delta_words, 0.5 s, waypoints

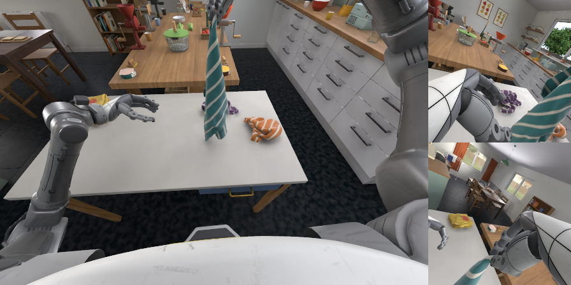R 1 93 476, -29 95 12, -75 -31 59, 0, tips 17 40 134, 25 53 135, 7 56 137, -11 51 132. L -228 356 409, 87 48 6, 6 2 -100, 50, tips 13 -18 134, 25 -84 136, 7 -84 136, -11 -85 131. Base. Camera 1413, 0 80 60, 100 0 0

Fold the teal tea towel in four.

R left 14 up 2 near 5 ccw 12t502519493i498491496m499493496r500500499 L right 2 down 13 away 4 ccw 5 tipright 9 close 1t500500500i500500500m500500500r500500500 B500500500
